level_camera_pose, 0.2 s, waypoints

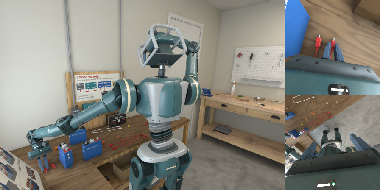R 72 16 1168, 0 100 0, 91 0 42, 110. L -558 636 769, 38 88 -30, -64 1 -77, 13. Base. Camera 654, 1 22 97, 100 -3 0
R518504542500600500591500542110 L361659442538588470436501423013 B500500500

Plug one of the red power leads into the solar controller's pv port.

L360658442537588470436501423000
